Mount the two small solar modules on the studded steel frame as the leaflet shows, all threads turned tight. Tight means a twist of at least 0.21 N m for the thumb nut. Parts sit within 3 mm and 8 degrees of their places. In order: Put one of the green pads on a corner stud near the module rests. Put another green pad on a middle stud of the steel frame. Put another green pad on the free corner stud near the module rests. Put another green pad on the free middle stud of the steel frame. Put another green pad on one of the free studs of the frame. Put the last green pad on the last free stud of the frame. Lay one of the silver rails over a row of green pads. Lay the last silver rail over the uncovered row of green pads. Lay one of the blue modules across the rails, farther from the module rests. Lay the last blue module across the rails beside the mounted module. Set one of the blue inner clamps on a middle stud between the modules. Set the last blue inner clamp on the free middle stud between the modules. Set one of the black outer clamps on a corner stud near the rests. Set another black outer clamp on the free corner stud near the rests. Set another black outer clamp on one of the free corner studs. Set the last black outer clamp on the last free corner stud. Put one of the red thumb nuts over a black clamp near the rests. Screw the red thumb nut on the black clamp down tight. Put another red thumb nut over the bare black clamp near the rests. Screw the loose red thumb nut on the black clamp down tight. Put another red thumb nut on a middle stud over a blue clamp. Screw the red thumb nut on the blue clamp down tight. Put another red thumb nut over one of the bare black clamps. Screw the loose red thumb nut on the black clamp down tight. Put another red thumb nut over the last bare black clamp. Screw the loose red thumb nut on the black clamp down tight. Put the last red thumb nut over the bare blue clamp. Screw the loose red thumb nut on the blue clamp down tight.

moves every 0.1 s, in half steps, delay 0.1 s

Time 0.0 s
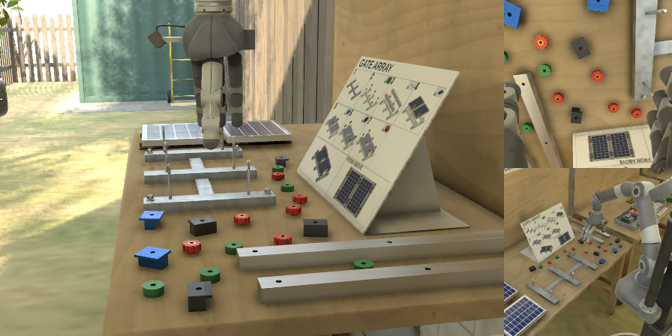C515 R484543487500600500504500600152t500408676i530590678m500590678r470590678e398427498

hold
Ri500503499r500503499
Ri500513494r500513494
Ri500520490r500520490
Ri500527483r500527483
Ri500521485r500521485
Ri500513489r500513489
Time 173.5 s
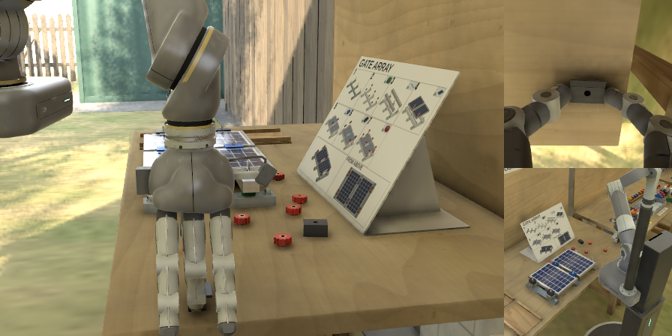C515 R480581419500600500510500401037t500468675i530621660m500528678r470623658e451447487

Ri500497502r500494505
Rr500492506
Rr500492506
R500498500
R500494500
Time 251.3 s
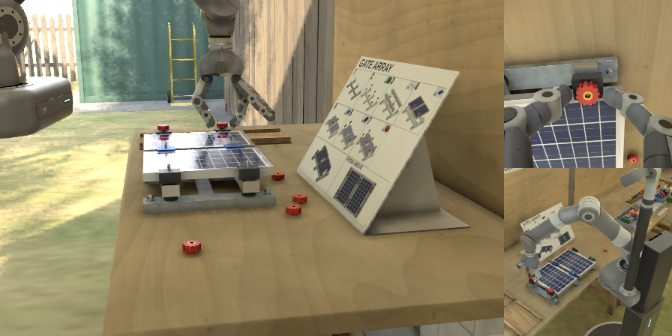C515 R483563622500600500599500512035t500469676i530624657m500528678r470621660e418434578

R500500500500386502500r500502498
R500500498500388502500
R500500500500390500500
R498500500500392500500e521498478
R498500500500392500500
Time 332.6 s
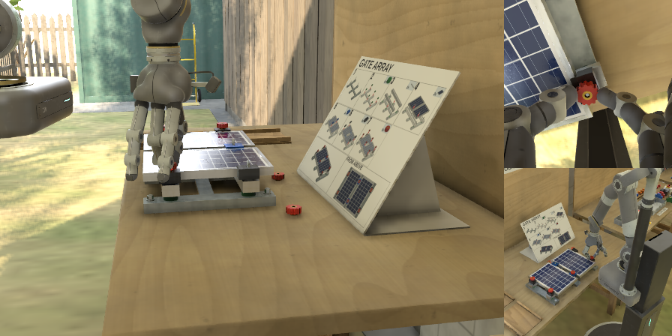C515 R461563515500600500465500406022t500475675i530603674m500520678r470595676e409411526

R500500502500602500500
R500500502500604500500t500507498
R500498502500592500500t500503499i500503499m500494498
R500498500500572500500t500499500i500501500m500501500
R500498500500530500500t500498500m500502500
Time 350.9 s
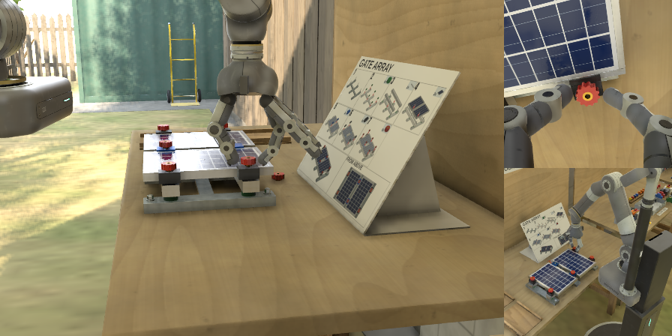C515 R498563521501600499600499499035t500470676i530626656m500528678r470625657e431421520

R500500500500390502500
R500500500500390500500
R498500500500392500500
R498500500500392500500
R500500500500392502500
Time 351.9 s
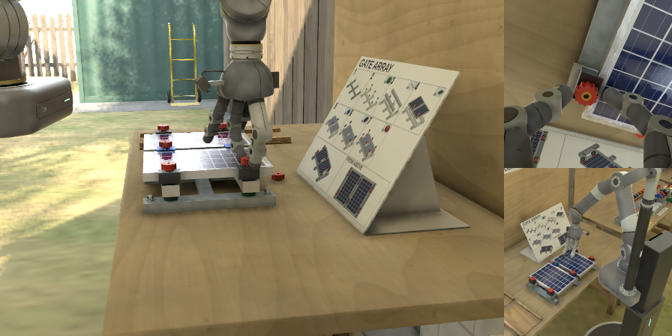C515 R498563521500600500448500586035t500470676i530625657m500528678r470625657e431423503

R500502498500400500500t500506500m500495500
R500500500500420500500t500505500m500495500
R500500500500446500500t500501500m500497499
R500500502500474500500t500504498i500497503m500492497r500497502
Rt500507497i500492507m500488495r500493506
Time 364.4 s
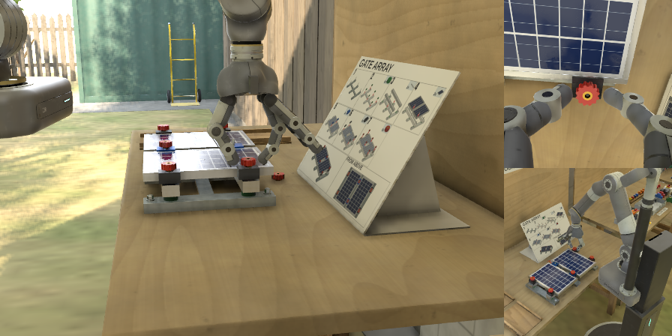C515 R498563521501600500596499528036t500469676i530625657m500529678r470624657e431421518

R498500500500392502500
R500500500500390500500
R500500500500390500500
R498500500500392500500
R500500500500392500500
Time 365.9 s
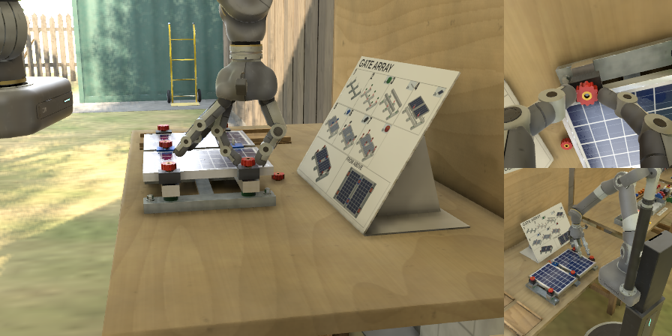C515 R498563521500600500401500516023t500474676i530622659m500521678r470619662e431425495

R500498500500502500500i500492506r500495503
R500500502500520500500t500508498i500492505r500499501
R500502502500544500500i500492505r500501499
R500500502500570500500i500492505
R500500502500592500500
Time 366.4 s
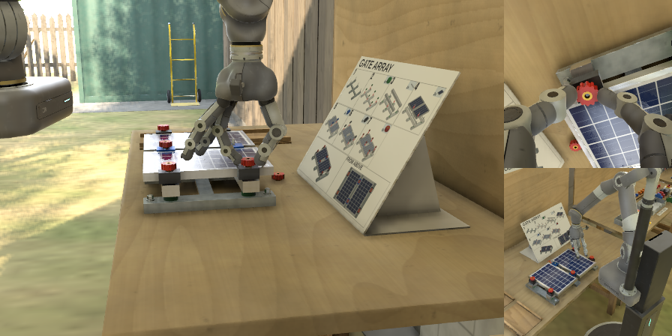C515 R498563521500600500405500532022t500475676i530610667m500521677r470607671e431425497

R500500502500604500500i500494504r500503498
R500500502500608500500i500494504
R500500502500610500500i500493504m500490497
R500500500500612500500i500493504
R500500500500610500500
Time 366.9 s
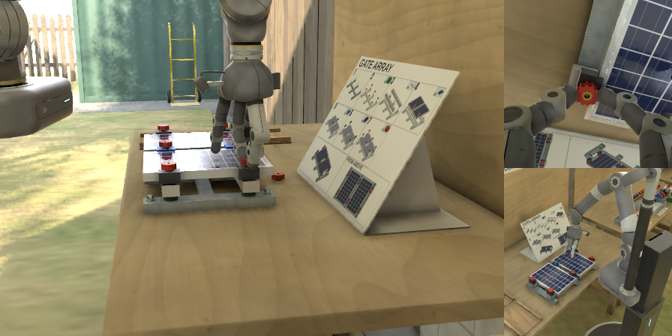C515 R498563521500600500474500597022t500475676i530600674m500521677r470604673e431423506

R500500500500610500500
R500500500500610500500
R500500500500610500500
R500500500500610500500
R500500500500610498500
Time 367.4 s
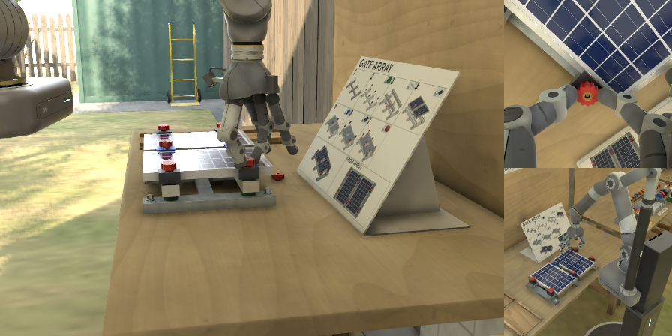C515 R498563521500600500579500561022t500475676i530595676m500521677r470604673e432421516

R500500500500610498500
R500500500500610500500
R500500500500612500500
R500500500500610500500
R498500500500610500500
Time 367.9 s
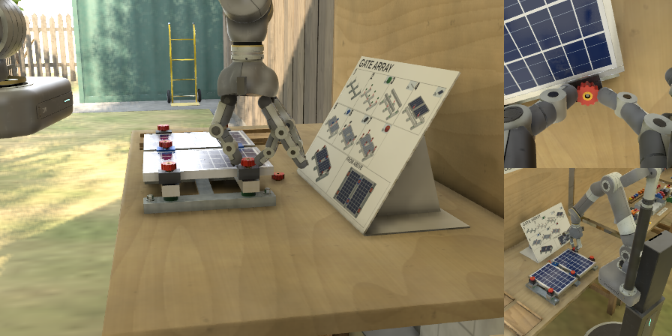C515 R498563521500600500595500469022t500476676i530595676m500521678r470604673e432421523

R498500500500610500500
R498500500500610500500
R498500500500610500500
R498500500500610500500
R498500500500610500500
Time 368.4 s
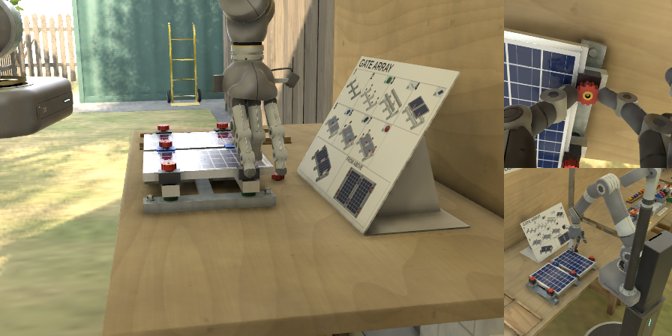C515 R498563521500600500519500402022t500476676i530595676m500521678r470604673e432422532

R498500500500610500500
R498500500500610500500
R498500500498610500500e500506534
R498500502498610500500t500507498i500499500r500504497
R498500500500596500500t500503499m500495499r500502499
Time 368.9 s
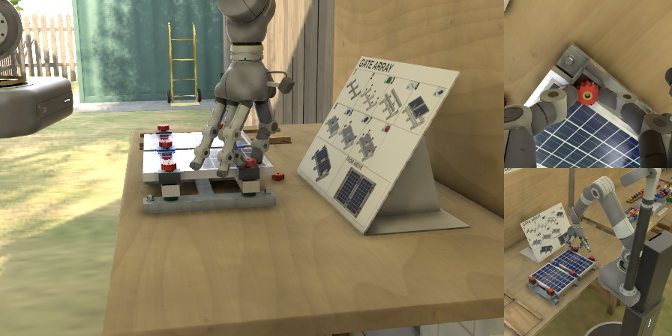C515 R498563521500600500423500437022t500476676i530595676m500521678r470604673e432424541

R498498502500574500500t500500499i500501500m500501500r500501500
R498498502500530500500t500499500i500501500m500502500
R500498500500478500500t500498500m500503500
R500498498500436500500t500497500m500504500r500499500
R500500498500410500500t500496500i500509495m500505500r500507496
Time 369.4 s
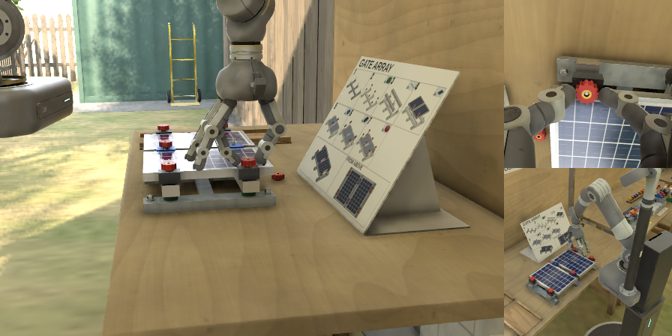C515 R498563521500600500403500477026t500473676i530596676m500523678r470604673e432425546

R500500498500400500500i500517490r500514491
R502498498500396500500i500518489r500514490
R502498500500396500500i500517488r500509493
R500500500500398500500i500513490m500501500r500508493
R500500500500398500500i500509493r500509492
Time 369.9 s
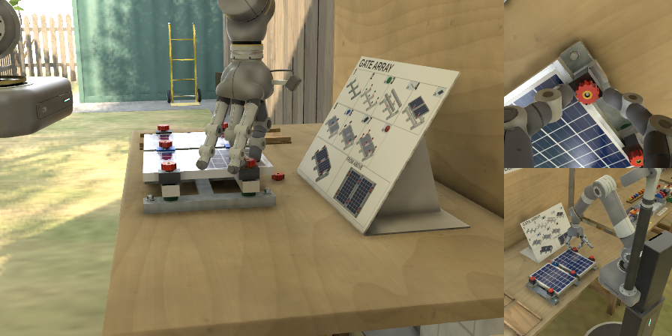C515 R498563521500600500462500407035t500470676i530615665m500528678r470616665e432422537

R500500500500398500500i500505496r500508493
R500500500500398500500i500503498r500505496
R500500500502398500500r500505496
R502498500502396500500r500502498
R502498500500398500500r500501499
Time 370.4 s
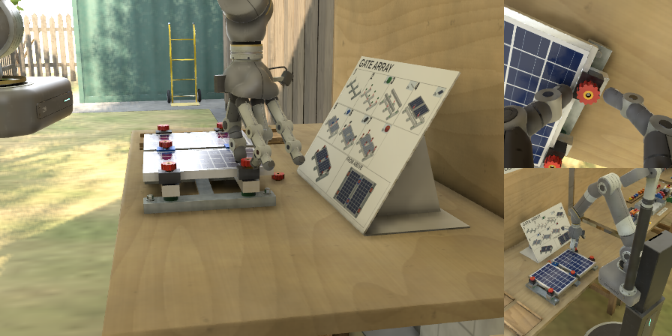C515 R498563521500600500557500418036t500470676i530625657m500528678r470624658e431421528

R500500500500398500500r500502498
R500500500500398500500
R500500500500398500500
R500500500500398500500t500501500m500499500r500502498
R498502502500398502500t500506500m500491500
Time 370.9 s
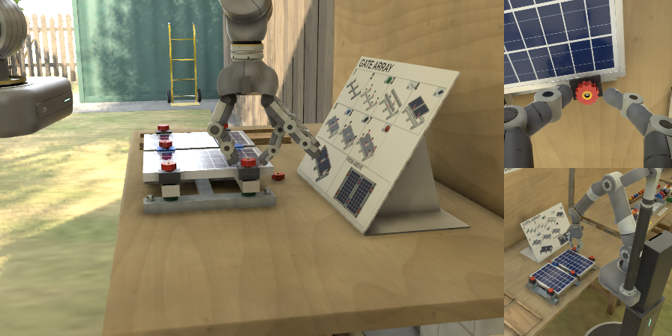C515 R498563521501600500599499514036t500470676i530625657m500528678r470623659e431421518

R498502500500398502500m500490500
R500502500500410500500t500506500m500495500
R500500500500428500500t500506500m500501500
R498500500500454500500t500503499m500496499r500502498
R500500500500482500500t500505498i500497503m500490497r500499500
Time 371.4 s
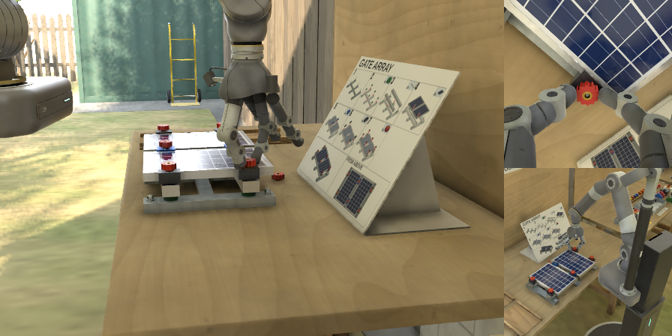C515 R498563521500600500560500580025t500475677i530625657m500523678r470622660e432421513

Rt500507497i500492507m500485495r500495504
Rt500505498i500492507m500490497r500493505
Rt500503499i500492507m500495498
R502500500500516500500t500506498m500490497r500501499
R502502500500540500500t500511496i500496503m500483494r500503498
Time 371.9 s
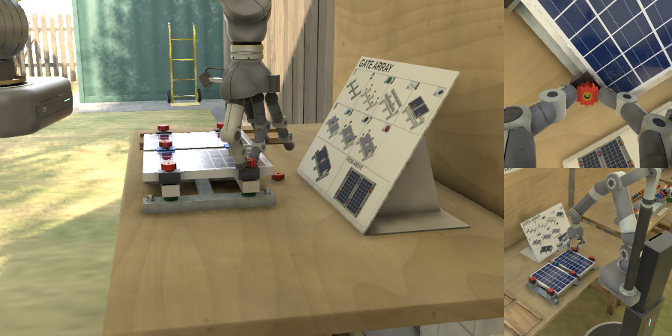C515 R498563521500600500554500584023t500475676i530616664m500521678r470610669e432422512

R500502500500568500500t500513495i500495503m500479492r500502498
R500500498500594498500t500516494i500495504m500476490r500501500
R500500498500606500500t500519492i500494504m500471486r500499500
R500500498500608500500t500522491i500494504m500467484
R500500498500608500500t500525489i500497502m500462480r500497502
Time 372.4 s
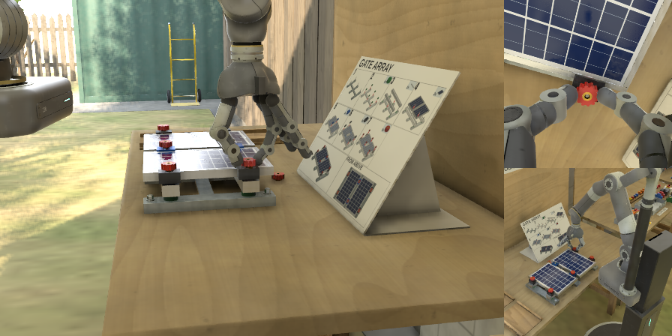C515 R498564521500600500596500529021t500476675i530609670m500520678r470608670e432421518

R498500498500608500500i500498501r500493504
R498500498500610500500m500462480
R498500500500612500500r500497502
R498500500500614500500i500498501r500497501
R498502500500614500500
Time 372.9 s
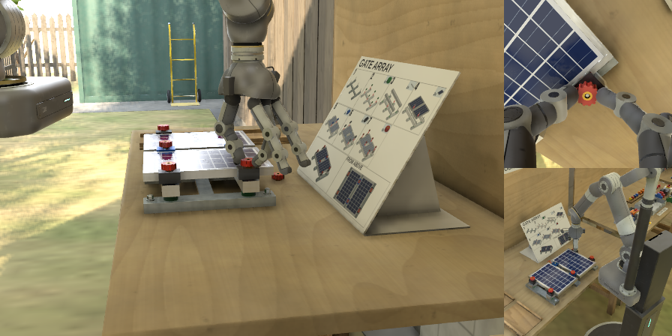C515 R498564521500600500572500431019t500477675i530605672m500520677r470602673e432421526

R498502500500614500500i500497502
R498502500500614500500i500497501r500496501
R500502502500614500500r500495502
R500502502500614500500
R500502500500606500500i500496502
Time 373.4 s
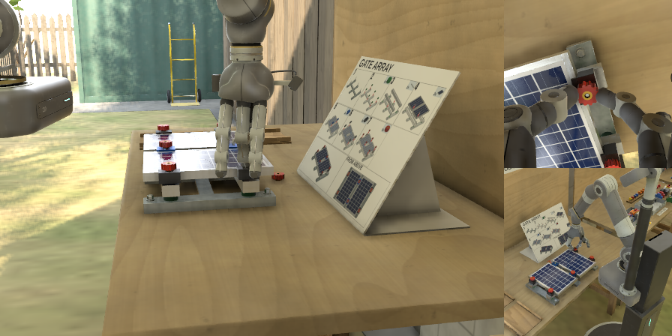C515 R498564520500600500470500404019t500477675i530600674m500519677r470596675e432422536

R500502500500584500500
R500502500500558500500
R500502500500528500500
hold
R500502500500502500500
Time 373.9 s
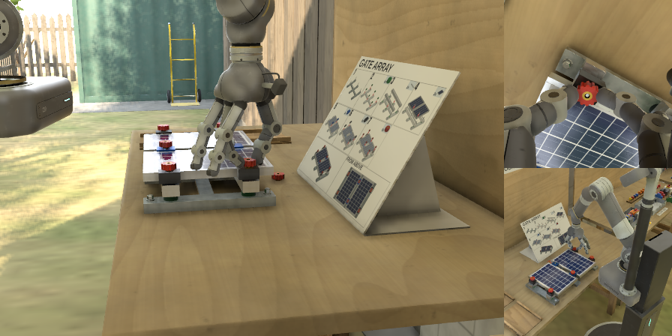C515 R498564521500600500418500443019t500477675i530597676m500519677r470595676e432424543

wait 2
R500498500t500515494i500499500m500476490
R500496500t500503499i500499500m500496499
R500496500t500499500i500501500m500501500
R500494500500500500500i500501500
R500486504500492500500t500499500m500500499
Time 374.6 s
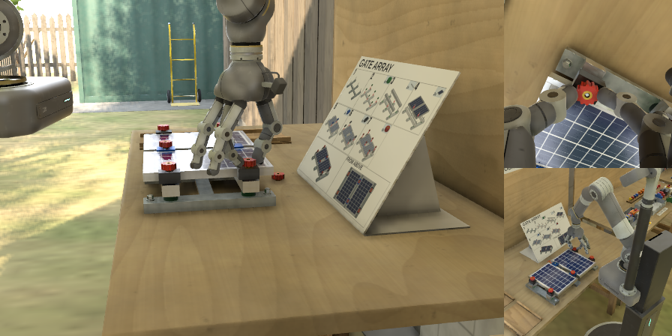C515 R498563521500600500417500444023t500475675i530596676m500521678r470595676e432424543

R499476510500478500500t500498500m500501500
R495470526500446500500t500494500i500510494m500507500r500511494
R496468538500418500500i500516491r500517491
R495466544500404500500i500516490r500517490
R495466546500398502500i500515489r500515490
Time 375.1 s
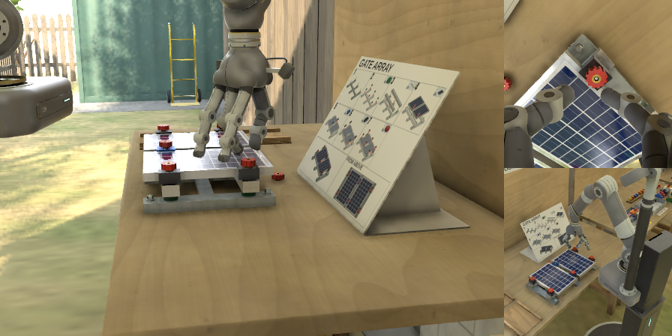C515 R497557526501600500445500416033t500471675i530605671m500527678r470604672e426420541

R495466546500396502500i500512491r500513491
R497468548500396500500i500510492r500510493
R499472546500396500500r500506495
R503478543500396502500
R507486541500396502500
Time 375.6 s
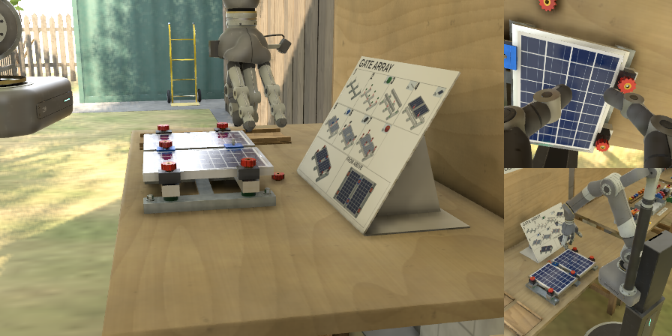C515 R496548539501600499542499409036t500469675i530623658m500529678r470623659e420416536

R511494542502396500500
R516500538502396500500
R520506536500396500500
R524516535500398502500
R528522533500398500500
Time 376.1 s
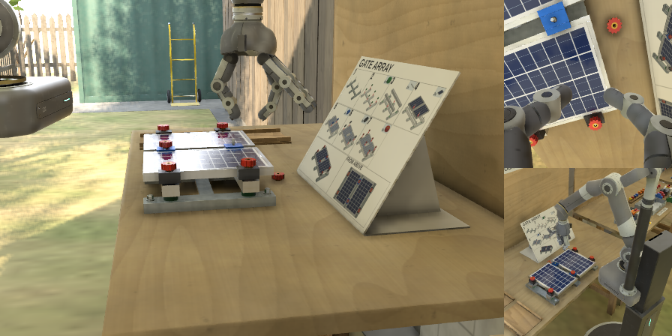C515 R500547550500600500599500487036t500469675i530624657m500529678r470624657e423417534

R531528532500396500500
R533532532500396500500
R535534532500396500500
R537538530502396500500
R535550528502402500500
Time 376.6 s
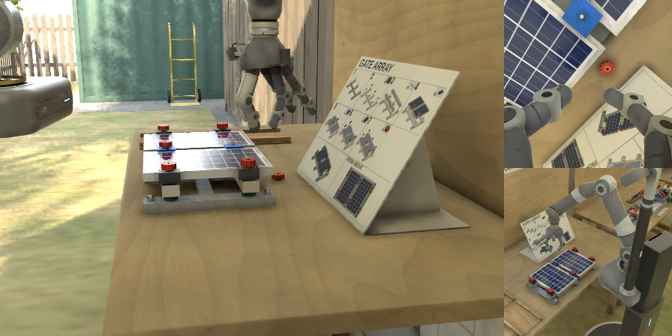C515 R508555559500600499564501577036t500469675i530624657m500529678r470624657e435424533

R532562524500414498500
R518560516500446498500
R507546507502478498500
R500524502502494498500
hold
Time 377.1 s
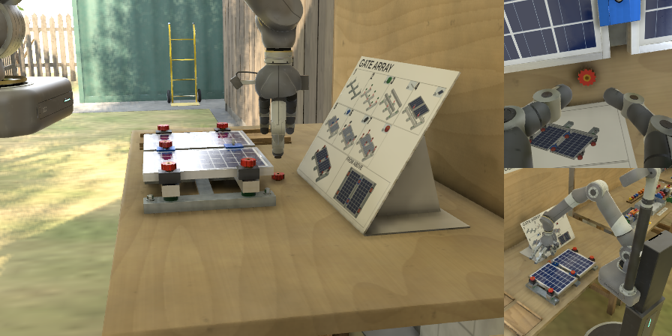C515 R515569565500600500504500600037t500469675i530624657m500529678r470624657e448435532

R498498500
hold
hold
hold
R502512500
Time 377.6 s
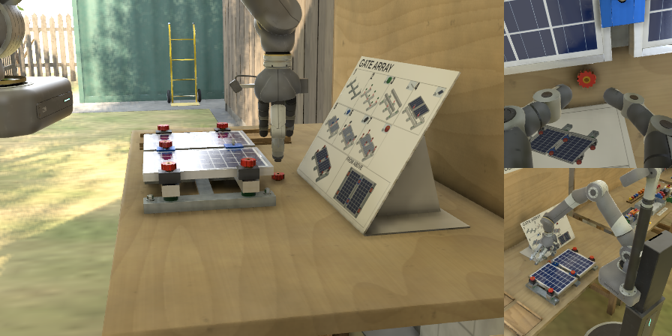C515 R515570565500600500504500600037t500469675i530624657m500529678r470624657e449435532

R502528498
R502544498
R500552500
R500542500
R500526500
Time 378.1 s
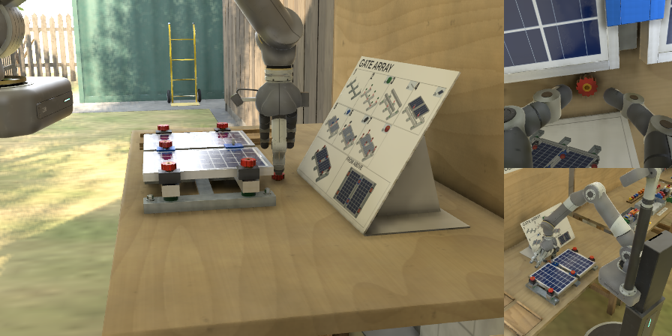C515 R515579565500600500504500600037t500469675i530624657m500529678r470624657e453440533

R498512500
hold
hold
R500500498t500503500m500497500
Rt500510500m500490500
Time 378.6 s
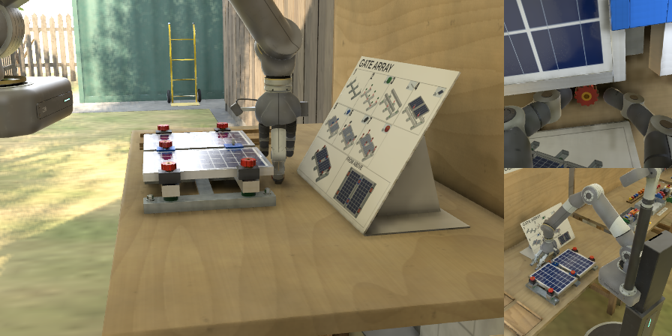C515 R515583565500600500504500600036t500469675i530624657m500529678r470624657e454442533

Rt500502500i500499501m500496499r500499501
Rt500504499i500494505m500493498r500493506
Rt500504499i500493506m500494498
Ri500492506r500492506
Ri500492506r500492506
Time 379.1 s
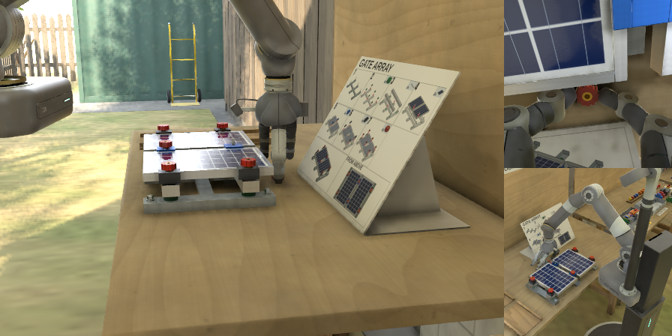C515 R515583564500600500504500600024t500474675i530619662m500522677r470619662e454442533

Ri500492506r500492506
Ri500492505r500492505
R500498500i500493505r500493504
R500492500i500495503r500495503
R500484500i500495503r500494503
